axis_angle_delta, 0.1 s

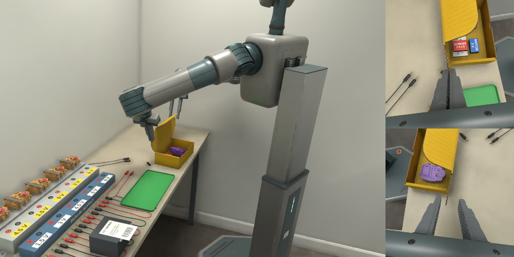R 646 14 190, -22 35 -91, 90 43 -5, 36. L 508 302 172, 15 -38 -91, -89 -45 5, 2. Base. Camera -668 1283 860, 62 -69 -38, -72 -69 7

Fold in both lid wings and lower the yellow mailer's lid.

right position: -0.9 0.6 -1.9; rotation: -0.08 0.31 -0.95 1.4
left position: 0.0 0.0 -0.2; rotation: 0.19 0.93 0.31 0.1; gripper: 0.0
base: 0.0 0.0 0.0
